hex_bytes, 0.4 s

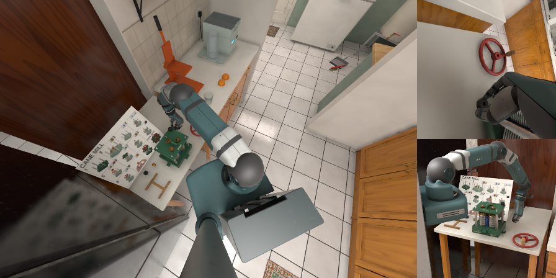R -239 867 515, -38 88 -29, 93 36 -13, 12, tips 16 28 124, 16 65 126, 6 45 63. Base. Camera 929, 0 90 44, 100 0 0

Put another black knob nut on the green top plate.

62B6007608C95EE0E5FFF800800800800800800800800800800800800
